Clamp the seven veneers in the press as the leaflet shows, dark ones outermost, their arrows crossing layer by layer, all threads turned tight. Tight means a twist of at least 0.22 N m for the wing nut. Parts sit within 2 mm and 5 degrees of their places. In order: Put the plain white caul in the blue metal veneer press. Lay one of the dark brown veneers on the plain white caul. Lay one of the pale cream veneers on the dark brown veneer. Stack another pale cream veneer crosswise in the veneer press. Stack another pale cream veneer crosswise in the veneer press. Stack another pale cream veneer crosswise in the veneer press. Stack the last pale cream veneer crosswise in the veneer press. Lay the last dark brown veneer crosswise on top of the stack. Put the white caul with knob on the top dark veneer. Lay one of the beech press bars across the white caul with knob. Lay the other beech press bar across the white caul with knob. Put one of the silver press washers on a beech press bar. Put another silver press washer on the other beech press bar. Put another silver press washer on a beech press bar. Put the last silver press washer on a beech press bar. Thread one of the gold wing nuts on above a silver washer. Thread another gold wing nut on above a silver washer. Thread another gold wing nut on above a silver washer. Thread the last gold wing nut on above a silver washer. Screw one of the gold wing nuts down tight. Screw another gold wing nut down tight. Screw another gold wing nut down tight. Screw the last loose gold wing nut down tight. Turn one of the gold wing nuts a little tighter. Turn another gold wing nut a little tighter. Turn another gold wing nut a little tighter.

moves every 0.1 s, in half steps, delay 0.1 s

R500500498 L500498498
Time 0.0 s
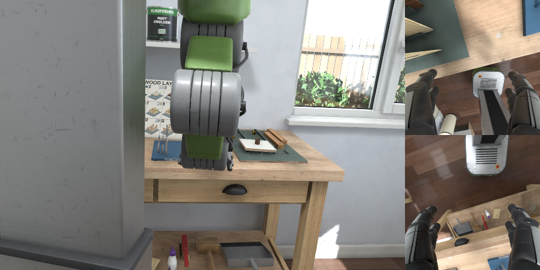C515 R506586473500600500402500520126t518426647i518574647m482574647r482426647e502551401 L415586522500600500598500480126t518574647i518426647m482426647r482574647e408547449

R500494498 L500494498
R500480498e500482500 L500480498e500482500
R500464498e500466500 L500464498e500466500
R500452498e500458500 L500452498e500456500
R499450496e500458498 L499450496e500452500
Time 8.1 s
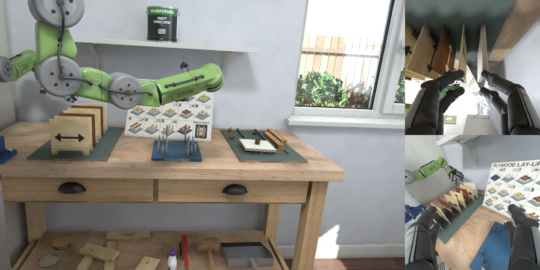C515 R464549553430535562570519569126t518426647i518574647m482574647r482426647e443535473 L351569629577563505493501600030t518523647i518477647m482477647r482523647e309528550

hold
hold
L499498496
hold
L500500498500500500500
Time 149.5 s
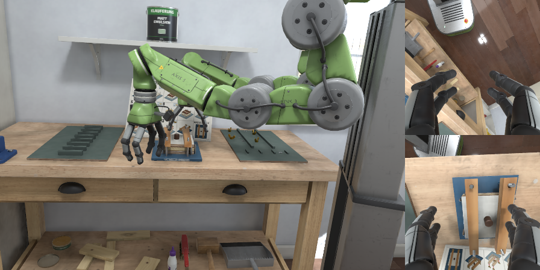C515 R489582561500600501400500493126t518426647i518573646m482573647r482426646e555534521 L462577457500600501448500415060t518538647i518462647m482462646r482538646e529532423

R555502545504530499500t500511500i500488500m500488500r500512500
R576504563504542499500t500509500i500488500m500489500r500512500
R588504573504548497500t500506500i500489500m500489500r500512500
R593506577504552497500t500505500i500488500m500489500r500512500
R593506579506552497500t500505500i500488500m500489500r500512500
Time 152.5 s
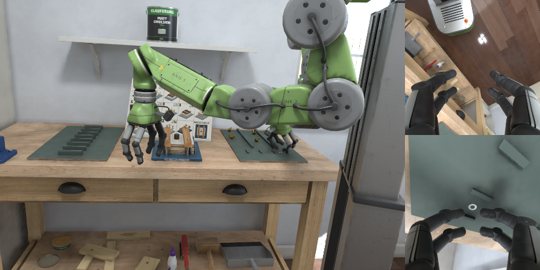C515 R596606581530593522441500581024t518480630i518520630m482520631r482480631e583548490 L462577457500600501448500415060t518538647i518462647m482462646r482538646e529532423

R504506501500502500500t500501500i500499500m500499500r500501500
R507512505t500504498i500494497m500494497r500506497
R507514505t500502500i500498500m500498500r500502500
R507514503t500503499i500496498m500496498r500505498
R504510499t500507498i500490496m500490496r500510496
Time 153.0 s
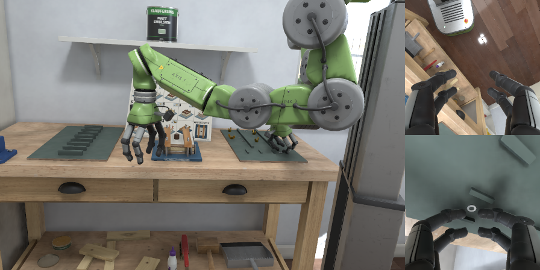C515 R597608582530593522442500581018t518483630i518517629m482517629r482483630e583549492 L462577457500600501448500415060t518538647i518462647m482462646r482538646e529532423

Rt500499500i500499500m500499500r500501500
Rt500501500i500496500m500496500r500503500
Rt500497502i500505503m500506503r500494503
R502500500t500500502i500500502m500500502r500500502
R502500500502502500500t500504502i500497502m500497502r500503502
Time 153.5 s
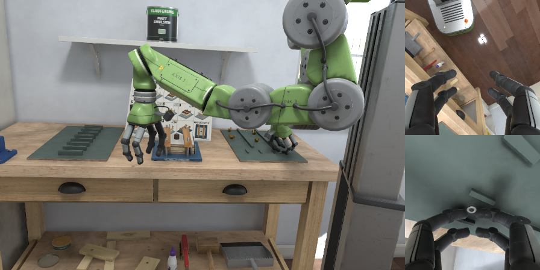C515 R597609582530593522442500581012t518485629i518513629m482514629r482486629e583549492 L462577457500600501448500415060t518538647i518462647m482462646r482538646e529532423

Ri500497502m500496501r500504501
R502502500500500500500t500504501i500496501m500495500r500505500
Rt500499500i500501500m500495500r500505500
Rm500495500r500505500
Rt500500499i500499500m500498500r500502500
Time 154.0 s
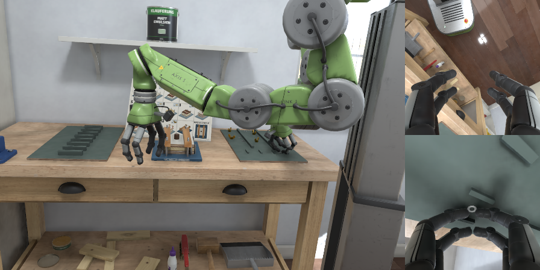C515 R597609582530593522442500581010t518487630i518512630m482507631r482493631e583549492 L462577457500600501448501415060t518538647i518462647m482462646r482538646e529532423

Rt500502500i500496499m500498498r500502498
Rt500505499i500493498m500495496r500505496
Rt500506498i500491496m500493495r500507495
Rm500494496
Rt500506497i500490495
hold
R502502500
R502488500
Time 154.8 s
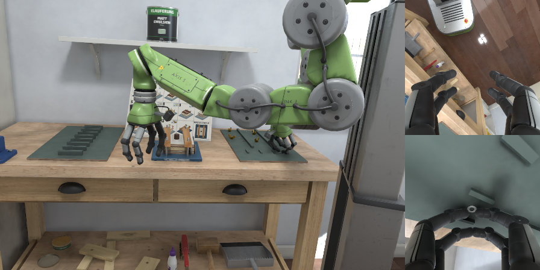C515 R597609582530593522442500581009t518487630i518512631m482506629r482494629e583549492 L462577457500600501448501415060t518538647i518462647m482462646r482538646e529532423

R502470500
R496446509t500505498i500493497m500496498r500504498
R484432521500502500500t500504498i500495498m500498499r500502499
R458440550500506500500i500494498r500503499
R433458579500508500500t500505497i500493496m500497498r500504498
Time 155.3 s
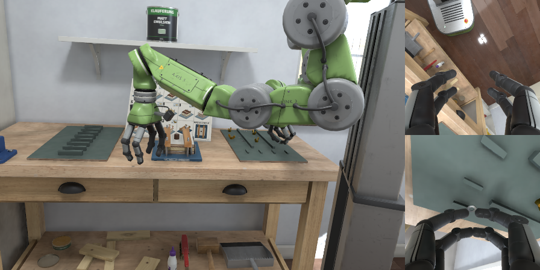C515 R594597586531593522443500582009t518487631i518512631m482506629r482494629e583546494 L462576457500600501448500415060t518538647i518462647m482462646r482538646e529532423

R416468588498510500500t500504498i500494497m500497499r500503499
R406470578498508500500
R395472551500506500500r500503498
R384474523t500505497i500493496m500496498r500504498
R380476499i500492496m500495497r500505497
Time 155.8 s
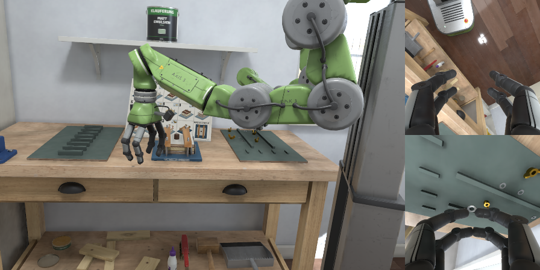C515 R568589605534592518449501586009t518487631i518512631m482506630r482494630e576542520 L462577457500600500448500415060t518538647i518462647m482462646r482538646e529532423

R379480483503498504500t500506496i500491495m500494496r500506496
R378482479t500507496i500490494
R378482479500496502500
R379482481m500494497
R378484479498498502500
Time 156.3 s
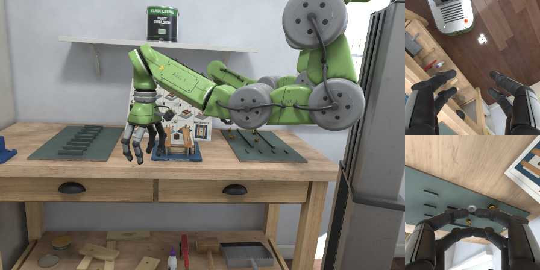C515 R530583600533592520448500585009t518487631i518512631m482506629r482494629e560533530 L462576457500600501448500415060t518538647i518462647m482462646r482538646e529532423

R382486466498498502500
R387488449500496502500
R400490429500496502500
R413492412499496504500
R421496402498496502500
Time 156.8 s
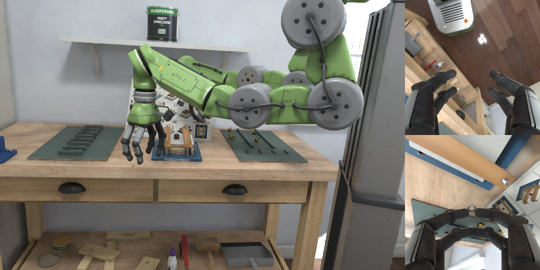C515 R501580584532592521445500584009t518487631i518512631m482506629r482494629e546526529 L462577457500600500448500415060t518538647i518462647m482462646r482538646e529532423

R427498397500496502500
R429500397500496502500
R429502397
R432504405498498500500
R442506417498496500500
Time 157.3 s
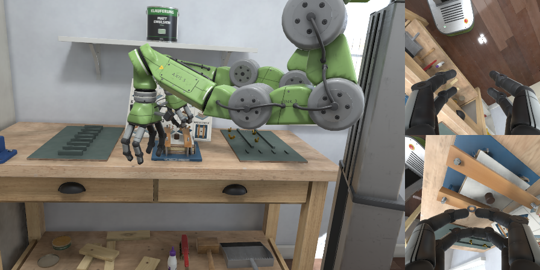C515 R481581557532592522443500582009t518487631i518512631m482506629r482494629e535520520 L462577457500600500448500415060t518538647i518462647m482462646r482538646e529532423

R466520449
R488530480
R499528496
R502518500t500505497i500493496m500496498r500504498
R504510499t500503497i500495497m500498499r500502499
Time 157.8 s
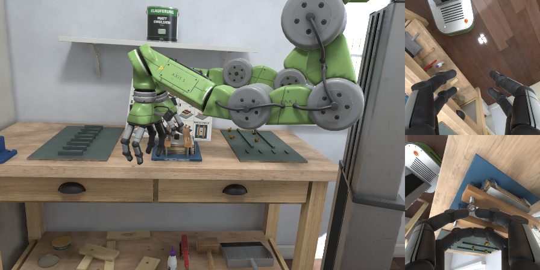C515 R476587550531592522442500581009t518487631i518512631m482506629r482494629e531522517 L462576457500600501448500415060t518538647i518462647m482462646r482538646e529532423

hold
R502500500t500504498i500495498
hold
hold
hold
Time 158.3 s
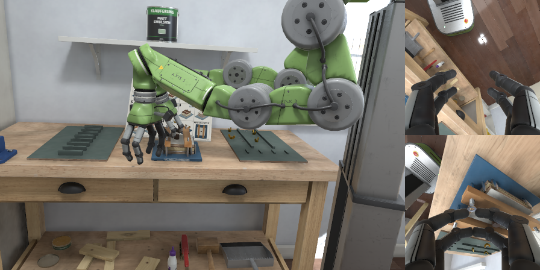C515 R476588550531592522442500581009t518488631i518512632m482506629r482494630e531522517 L462577457500600501448501415060t518538647i518462647m482462646r482538646e529532423

hold
hold
hold
R499494496505500495500
R495490493510500490500e474502492 Le498498500
R493490493512500488500
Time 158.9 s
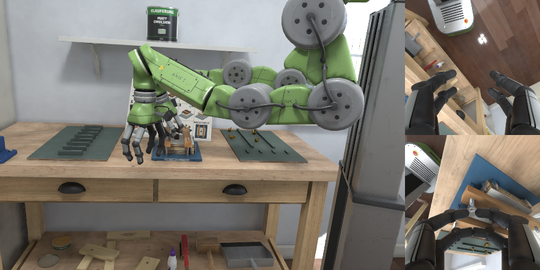C515 R476587549532592523442500581009t518488631i518512632m482506629r482494630e530522517 L462576457500600501448500415060t518538647i518462647m482462646r482538646e529532423

R493496493510500490500
R495498495507500495500
R502500498
R504502499
R504506499 L504498499
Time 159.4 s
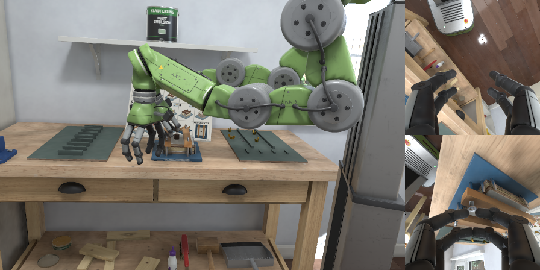C515 R474587548539587530442498581009t518488631i518512632m482506629r482494630e525521516 L462577457500600501448501415060t518538647i518462647m482462646r482538646e529532423

R502506500498500502500
R502506500497500505500t500503498i500494496
R504508499493500507500
R504510501492500510500
R504510501490500510500
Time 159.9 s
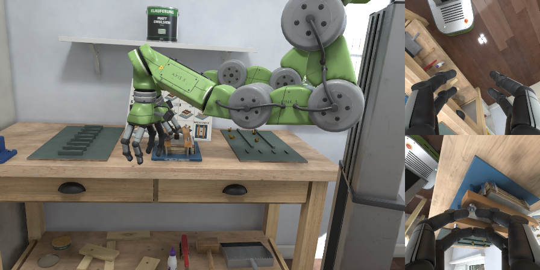C515 R474589548535590527442499581009t518487631i518512631m482506629r482494630e528524516 L462577457500600501448501415060t518538647i518462647m482462646r482538646e529532423

R504508501492500510500
R504504501495500505500
R502500500
hold
hold
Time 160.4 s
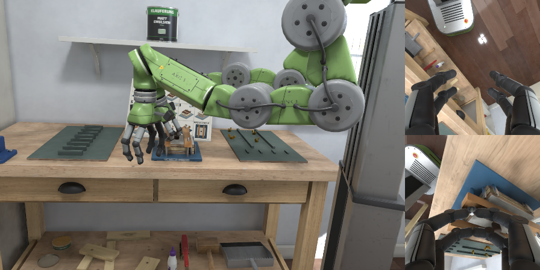C515 R474591549531593522442500581009t518487631i518512631m482506629r482494630e530525517 L462576457500600501448500415060t518538647i518462647m482462646r482538646e529532423

hold
hold
R504500499
R504502499
hold
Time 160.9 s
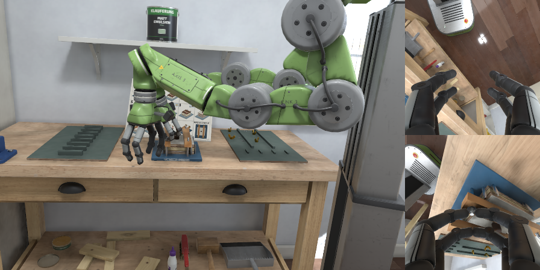C515 R474591549531593522442500581009t518487631i518512631m482506629r482494630e530525517 L462577457500600501448500415060t518538647i518462647m482462646r482538646e529532423

Ri499494497
Rt500504498i499493497m500497498r500503498
Ri500495498m500497499
Rt500501499i500498499m500499499r500501499
R504500499500502500500t500499500i500501500m500501500r500499500
Rt500498500m500502500r500498500e498512500 Le498498500
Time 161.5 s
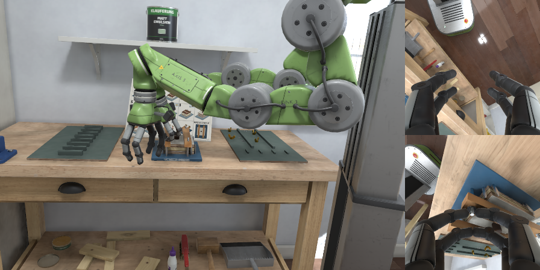C515 R474591548531593522442500581009t518487631i518512631m482507629r482493630e530525517 L462577457500600501448501415060t518538647i518462647m482462646r482538646e529532423

R502500500500498500500t500497500i500503500m500502500r500498500
Rt500496500i500504500m500503500r500497500
R504494499t500493500i500507500m500507500r500493500
R509468504t500488501i500513501m500514501r500486501e504494501
R519444513500504502500t500491500i500510500m500513501r500487501e513486506
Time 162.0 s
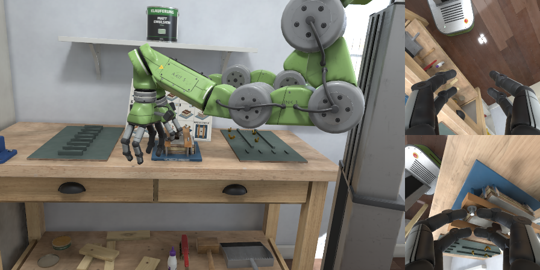C515 R474591549531593522442500581017t518483630i518516630m482510629r482490630e530526517 L462576457500600501448500415060t518538647i518462647m482462646r482538646e529531423

R551454537497510505500t500496500i500505500e541496515
R585478564496514509500t500501500e567510522 Le498500500
R601494577494516509500m500502500r500498500e575520523
R604498581494516509500e571524522
R602504579494516509500e564522519
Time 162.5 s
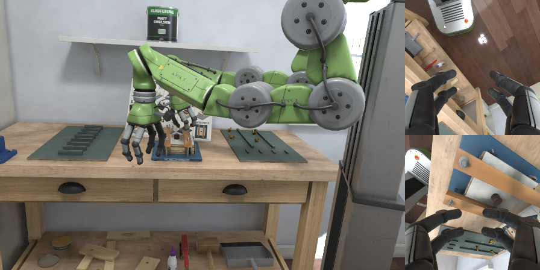C515 R490582561526595516449499586033t518476631i518524631m482523631r482477631e545528521 L462576457500600501448501415060t518538647i518462647m482462646r482538646e530531422

R601506577496518509500
R601510575496518509500
R599516576498516511500
R599522576498516511500
R601526575498516511500
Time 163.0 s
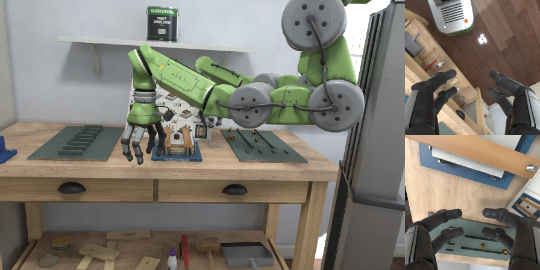C515 R519586585517598507465500594032t518476631i518524631m482524631r482476631e563534526 L462577457500600501448501415060t518538647i518462647m482462646r482538646e529531423

R601526573498516511500
R599526574498518511500
R599526576500518510500
R597526574500516510500
R594528570500514510500
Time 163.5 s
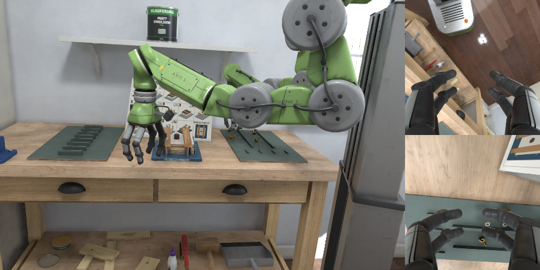C515 R546593606506600501481500598032t518476631i518524631m482524631r482476631e571538535 L462576457500600501448501415060t518538647i518462647m482462646r482538646e529532423

R587534564500514510500
R558546542501510506500
R526554520503504504500
R507544505
R502526498
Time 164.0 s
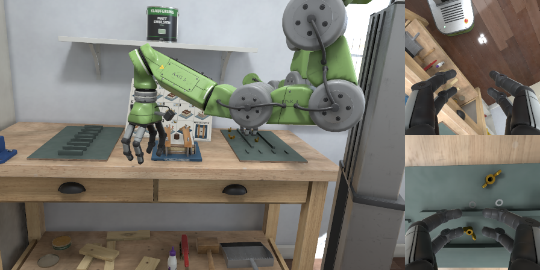C515 R561606618499600499490501599032t518476631i518524631m482524631r482476631e575541542 L462576457500600500448500415060t518538647i518462647m482462646r482538646e529532423

R499510496
hold
hold
hold
hold
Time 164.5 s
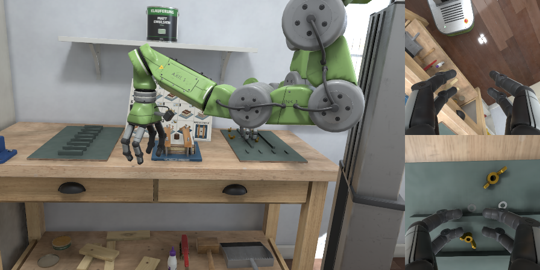C515 R561608618500600500489500599032t518476631i518524631m482524631r482476631e575542542 L462577457500600501448500415060t518538647i518462647m482462646r482538646e529532423

hold
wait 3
R499498496
hold
hold
hold
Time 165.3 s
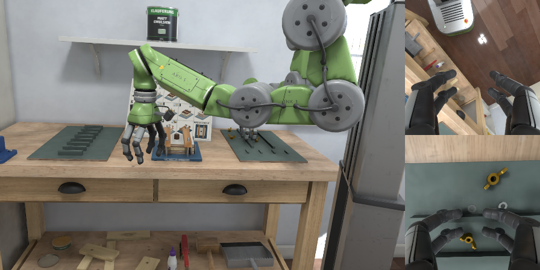C515 R561608618500600500489500599032t518476631i518524631m482524631r482476631e575542542 L462576457500600500448500415060t518538647i518462647m482462646r482538646e529532423

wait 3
R502504498t500505500i500495500m500495500r500505500
R502512498500502498500
R502514498i500495500m500495500r500505500
R502512500500500500500t500503500i500495500m500495500r500505500
R502506498i500495500m500495500r500505500
Rt500502500i500495500m500495500r500505500
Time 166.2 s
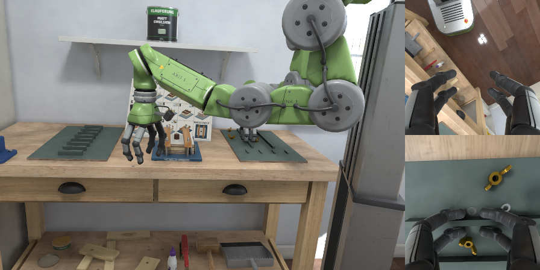C515 R561611618500600500490500600020t518482631i518518630m482517630r482482631e575543542 L462576457500600500448500415060t518538647i518462647m482462646r482538646e529531423

Rt500503500i500495500m500495500r500505500
Rt500503500i500495500m500495500r500505500
Rt500504500i500495500m500495500r500505500
Rt500504500i500495500m500495500r500505500
Rt500499500i500500501m500495500r500505500
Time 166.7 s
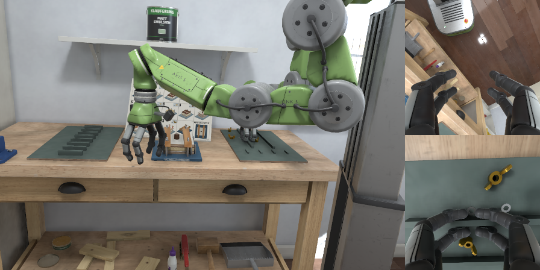C515 R561611618500600500490500600011t518485630i518512630m482511630r482489630e575543542 L462576457500600501448500415060t518538647i518462647m482462646r482538646e529532423

Rm500495500r500505500
Rt500501499i500498499m500499499r500501499
Rt500505498i500494497m500497497r500504497
Rt500507498i500491496m500494496r500506496
Rt500507497i500490495m500493496r500507496
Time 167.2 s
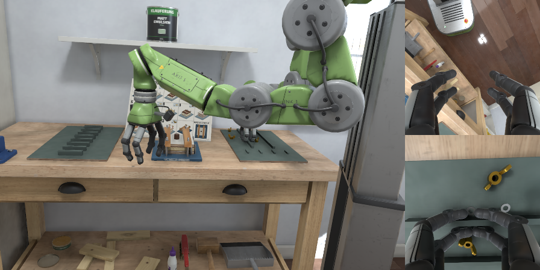C515 R561611618500600500490500600010t518485630i518511630m482507630r482493630e575543542 L462577457500600500448500415060t518538647i518462647m482462646r482538646e529532423

hold
hold
R502486498
R499468496
R489444494e495488497
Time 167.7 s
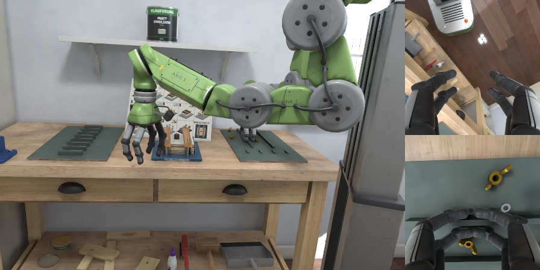C515 R561609618500600500490500600009t518486631i518511631m482506629r482494629e575542542 L462577457500600500448500415060t518538647i518462647m482462646r482538646e529532423

R472428489
R437436477
R401450467
R383460462
R383462460
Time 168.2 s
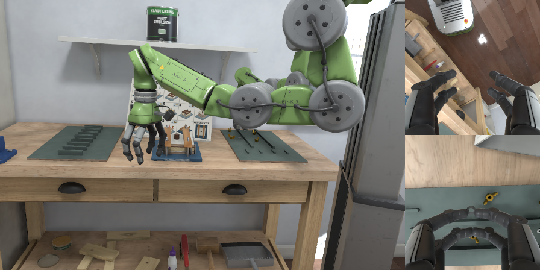C515 R544594612501600500490500600009t518486631i518511631m482506629r482494629e568536540 L462576457500600500448500415060t518538647i518462647m482462646r482538646e529532423

R383462460
R383462462
R383464462
R385468462
R392480463
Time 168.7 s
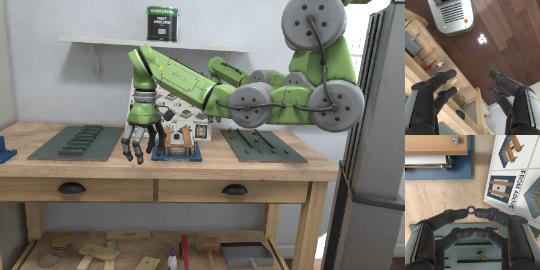C515 R512584602501600500490500600009t518486631i518511631m482506629r482494629e555528540 L462576457500600500448500415060t518538647i518462647m482462646r482538646e529532423

R403494467
R439516476
R476530490
R497528496
R502518498
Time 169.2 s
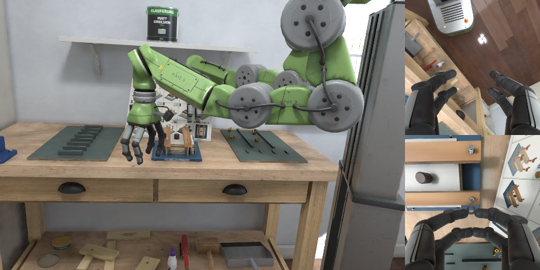C515 R494587596501600499490501600009t518486631i518511631m482506629r482494629e547527541 L462577457500600501448500415060t518538647i518462647m482462646r482538646e529532423

R504510497
hold
R502498498
hold
hold
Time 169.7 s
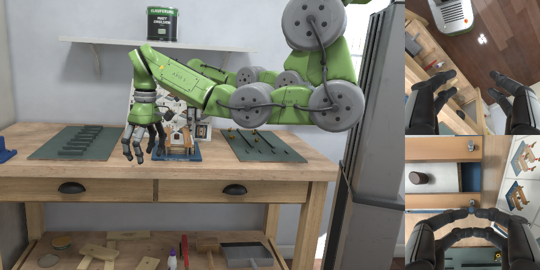C515 R494589596501600500490500600009t518486631i518511631m482506629r482494629e547528541 L462576457500600500448500415060t518538647i518462647m482462646r482538646e529532423

hold
hold
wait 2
R494496499
R487496498
R489496498
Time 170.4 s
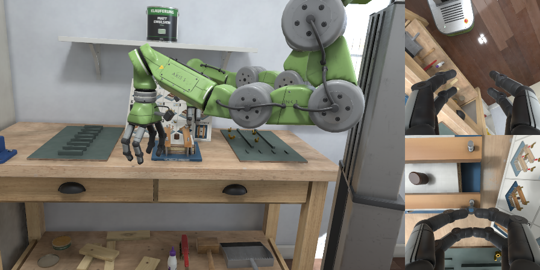C515 R493589596500600500490500600009t518486631i518511631m482506629r482494629e547528541 L462576457500600500448500415060t518538647i518462647m482462646r482538646e529532423

R493498497
R498502498t500507496m500493497r500507497
R500502498
R502502498
R502504498
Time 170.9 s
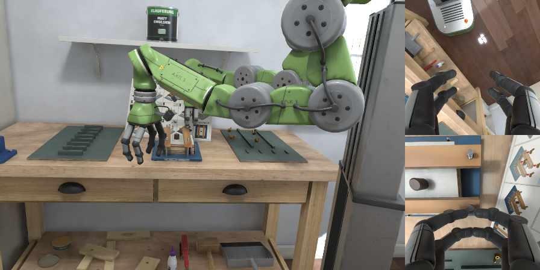C515 R491590596501600500490500599009t518486631i518511631m482506630r482494630e546527542 L462576457500600500448500415060t518538647i518462647m482462646r482538646e529532423

R502506498
R502508498
R502510498
R502510498
hold
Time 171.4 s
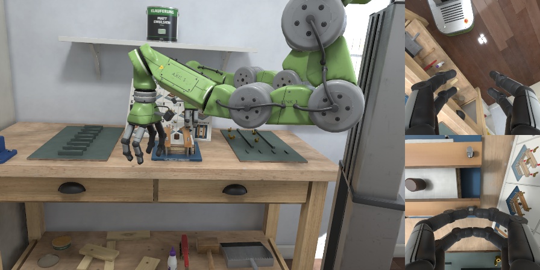C515 R491592596501600500490501600009t518486631i518511631m482506630r482494630e546529542 L462577457500600500448500415060t518538647i518462647m482462646r482538646e529532423

R502500498
hold
hold
Rt500506497i500493497m500495497r500505497
R502498498500502500500t500502499i500497499m500498499r500502499
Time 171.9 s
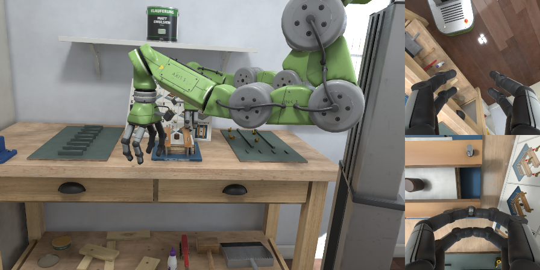C515 R491593596500600500490500600009t518486631i518511631m482506630r482494630e546529542 L462576457500600501448500415060t518538647i518462647m482462646r482538646e529532423

Rt500499500i500501500m500501500r500499500
R502498500500498500500t500498500
Rt500497500i500503500m500502500r500498500e500510500
R502494498t500497500i500503500m500502500r500498500
R503468495t500495500i500506500m500507500r500493500
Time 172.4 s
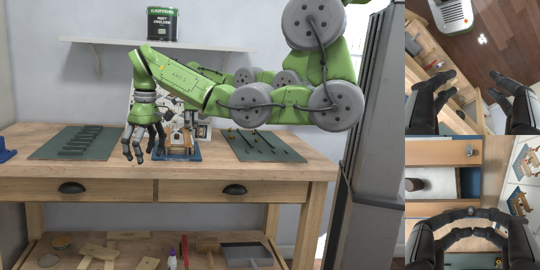C515 R491593596500600500490501599012t518485631i518512631m482507630r482493630e546529542 L462577457500600500448500415060t518538647i518462647m482462646r482538646e529532423

R509442492t500491500i500510500m500514500r500486500
R533444470i500510500m500514500r500486500e528494473
R561466446t500496500
R565484444
R551494454r500498500
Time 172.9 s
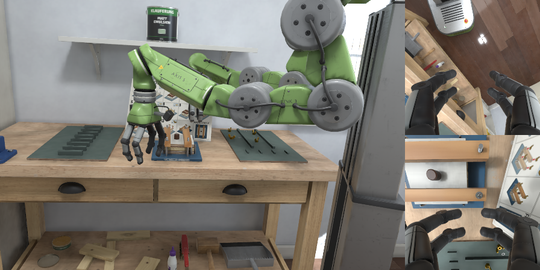C515 R498583591500600500490500599032t518475631i518523631m482522630r482478630e552528535 L462577457500600500448500415060t518538647i518462647m482462646r482538646e529531423

R528500475e517510483
R509502492
hold
hold
hold
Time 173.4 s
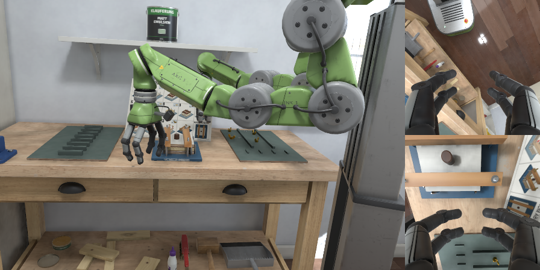C515 R505582585500600500490500599033t518475631i518524631m482523630r482476630e558530530 L462576457500600501448500415060t518538647i518462647m482462646r482538646e529532423

hold
R505496495
R505498495
hold
hold
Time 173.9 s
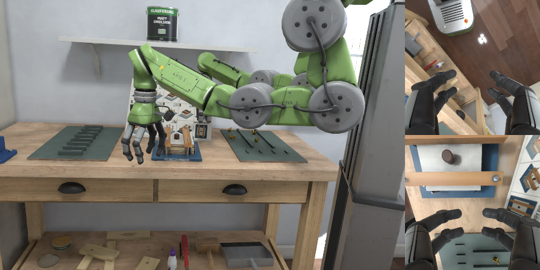C515 R505582585500600500490500599033t518475631i518524631m482523630r482476630e558530530 L462576457500600501448500415060t518538647i518462647m482462646r482538646e529532423

hold
B502497498
B509487493
B517475486
B521468483
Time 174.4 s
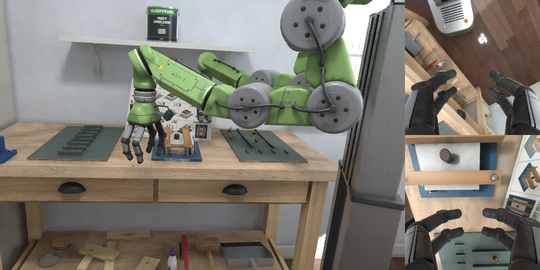C515 R506581587500600500491500600033t518475631i518524631m482523630r482476630e558530533 L462576459500600501447501415060t518538647i518462647m482462646r482538646e528532426

B520470484
B513480490
hold
hold
hold
